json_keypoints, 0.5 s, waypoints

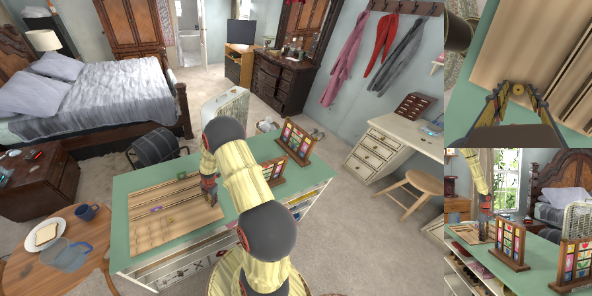R 485 -130 31, 0 0 -100, 97 26 0, 43. Base. Camera 42 138 953, 56 -45 -69, -63 -78 0
{"arm": {"points": [485.6, -130.1, 151.2, 454.8, -138.2, 31.3, 515.8, -121.7, 31.1]}, "base": [0.0, 0.0, 0.000]}

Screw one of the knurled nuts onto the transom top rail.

{"arm": {"points": [486.3, -130.9, 151.0, 476.2, -133.3, 31.1, 495.5, -128.1, 31.0]}, "base": [0.2, 0.0, 0.000]}
